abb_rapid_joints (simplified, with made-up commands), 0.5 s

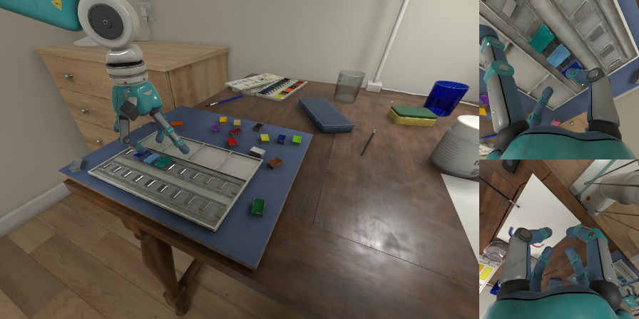R joints 71 77 -58 134 97 -90 -18, 336 -271 210, 1 1 -100, 0 100 1, 34, tips 0 -24 123, 24 0 123, 0 24 123, -24 0 123. L joints 51 79 -70 113 -102 68 -131, 384 385 35, 0 -1 -100, -100 -4 0, 33, tips 0 23 122, 94 0 110, 0 -23 123, -96 0 109. Torso joints 419. Base. Head 29 37. Camera 153 42 266, 70 39 -60, 48 -87 0
T_ROB_R: MoveAbsJ [71.0,77.3,-58.4,133.7,97.0,-89.8,-17.5], v10, fine, tool0;
T_ROB_R: g_MoveTo 33.8;
T_ROB_R: Set_thumb [0.0,-23.5,123.3];
T_ROB_R: Set_index [23.7,0.0,123.3];
T_ROB_R: Set_middle [0.0,23.7,123.2];
T_ROB_R: Set_ring [-23.6,0.0,123.3];
T_ROB_L: MoveAbsJ [50.8,79.1,-70.3,112.8,-101.7,68.2,-130.8], v10, fine, tool0;
T_ROB_L: g_MoveTo 32.7;
T_ROB_L: Set_thumb [0.0,22.8,122.3];
T_ROB_L: Set_index [94.4,0.0,110.3];
T_ROB_L: Set_middle [0.0,-23.3,122.8];
T_ROB_L: Set_ring [-95.6,0.0,109.0];
Set_torso [418.9];
Set_base [0.0,0.0,0.0];
Set_head [29.0,36.6];

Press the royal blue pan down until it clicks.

T_ROB_R: MoveAbsJ [71.2,76.9,-58.5,133.4,97.0,-90.0,-17.5], v10, fine, tool0;
T_ROB_R: Set_thumb [0.0,-23.7,123.0];
T_ROB_R: Set_index [24.0,0.0,123.5];
T_ROB_R: Set_middle [0.0,24.0,123.5];
T_ROB_R: Set_ring [-24.0,0.0,123.5];
T_ROB_L: MoveAbsJ [49.7,77.8,-71.0,111.3,-103.0,67.0,-131.0], v20, fine, tool0;
T_ROB_L: g_MoveTo 34.6;
T_ROB_L: Set_thumb [0.0,24.8,124.0];
T_ROB_L: Set_index [96.7,0.0,107.9];
T_ROB_L: Set_middle [0.0,-23.6,122.9];
T_ROB_L: Set_ring [-96.4,0.0,108.3];
Set_base [-0.2,0.0,0.0];
Set_head [29.1,36.5];
